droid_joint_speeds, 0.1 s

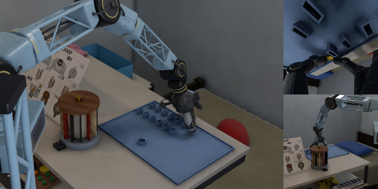R joints 23 82 -25 61 7 28 -27, 732 -586 22, -1 -39 -92, 100 -6 2, 15, tips 0 -22 158, 30 125 157, 0 16 161, -30 122 160. Torso joints 731. Base. Camera -799 -397 1053, 86 2 -51, 5 -100 5

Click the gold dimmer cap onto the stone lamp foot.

[0.00, 0.00, 0.00, 0.00, 0.00, 0.00, 0.00, 1.00, 0.000, 0.009, -0.004, 0.000, -0.025, 0.020, 0.000, 0.000, 0.000, 0.000, -0.036, 0.031, 0.000, 0.000, 0.000, 0.00]
